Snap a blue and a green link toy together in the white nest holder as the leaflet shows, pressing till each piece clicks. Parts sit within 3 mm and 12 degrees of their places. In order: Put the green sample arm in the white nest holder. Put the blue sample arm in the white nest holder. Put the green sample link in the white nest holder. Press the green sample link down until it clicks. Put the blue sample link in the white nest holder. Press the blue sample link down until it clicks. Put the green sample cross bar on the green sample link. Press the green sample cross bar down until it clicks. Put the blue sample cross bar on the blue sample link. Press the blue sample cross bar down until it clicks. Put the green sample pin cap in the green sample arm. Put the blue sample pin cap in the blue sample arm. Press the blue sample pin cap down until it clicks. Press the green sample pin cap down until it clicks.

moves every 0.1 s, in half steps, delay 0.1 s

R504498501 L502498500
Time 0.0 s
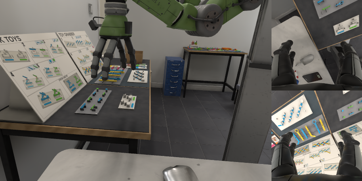C519 R469511503500600500452500412126t518426647i518574647m482574647r482426647e545464500 L485529382500600500548500588126t518574647i518426647m482426647r482574647e553492408

R504504501 L504504501
R502516500e498518500 L504516501e500520500
R502534500e498536500 L504534501e500536500
R504548501e500548500 L502550500e498550500
R502552500e500550500 L502552500e498552500
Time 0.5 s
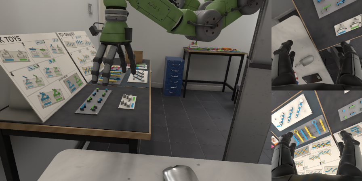C519 R469516503500600500452500412126t518426647i518574647m482574647r482426647e545467500 L485535382500600500548500588126t518574647i518426647m482426647r482574647e553496408

R502552500e500552500 L502550500e500552500
R504546501e498548500 L502546500e500548500
R504536501e500542500 L504536501e498540500
R504522501e498528502 L504520501e498528498
Le498510500
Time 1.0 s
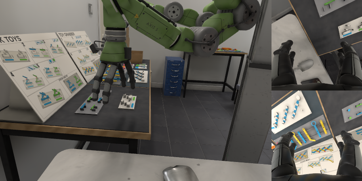C519 R469528502500600500452500412126t518426647i518574647m482574647r482426647e545480500 L485546382500600500548500588126t518574647i518426647m482426647r482574647e553509408

Re498500502 Le498502498
hold
hold
hold
B500500503
B501500512
